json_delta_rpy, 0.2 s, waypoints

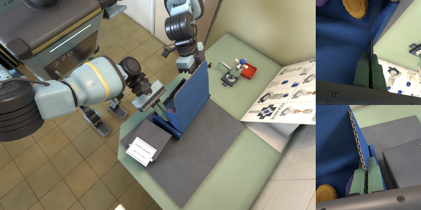R 588 22 128, 86 -2 -51, -5 -100 -3, 3. L 590 209 157, 54 4 -84, -12 99 -3, 2. Base. Camera 686 -175 672, -25 35 -90, 78 63 3

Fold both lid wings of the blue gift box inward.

{"right": {"position": {"x": -9.5, "y": -3.0, "z": -22.5}, "rotation": {"roll": -1.6, "pitch": -16.5, "yaw": 2.7}, "grip": 0.05}, "left": {"position": {"x": -18.2, "y": 1.4, "z": -22.5}, "rotation": {"roll": 2.3, "pitch": -15.9, "yaw": -2.9}, "grip": 0.04}, "base": {"forward": -0.4, "left": -0.5, "turn_left": 0.0}}
